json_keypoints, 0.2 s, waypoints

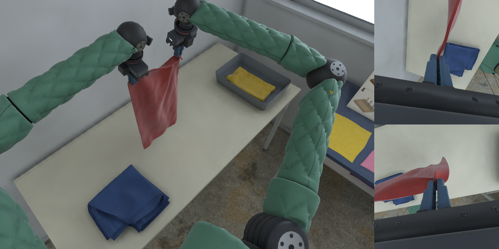R 785 -415 579, 25 5 -97, 17 -99 -1, 5. L 749 -196 583, 25 4 -97, -95 -17 -25, 3. Base. Camera 95 22 1219, 48 -33 -81, -57 -82 -1
{"right": {"points": [754.4, -420.8, 694.9, 782.7, -402.5, 579.1, 786.9, -427.2, 578.9]}, "left": {"points": [718.9, -200.6, 698.7, 738.2, -197.5, 579.8, 759.9, -193.7, 585.6]}, "base": [0.0, 0.0, 0.000]}

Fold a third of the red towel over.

{"right": {"points": [729.4, -439.9, 696.2, 757.2, -421.0, 580.3, 761.6, -446.9, 580.1]}, "left": {"points": [694.9, -220.1, 699.4, 715.4, -216.9, 580.8, 734.5, -213.5, 585.9]}}
